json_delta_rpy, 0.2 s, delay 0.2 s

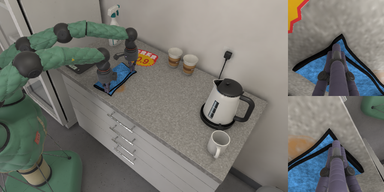R 563 150 24, 0 1 -100, -70 -71 0, 5. L 713 325 23, 1 0 -100, 61 -79 0, 7. Camera 670 -726 906, 8 68 -73, 99 -10 2

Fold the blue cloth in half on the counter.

{"right": {"position": {"x": 3.6, "y": -3.3, "z": 4.3}, "grip": 0.00}, "left": {"position": {"x": 2.2, "y": -1.6, "z": 4.3}, "grip": 0.06}}
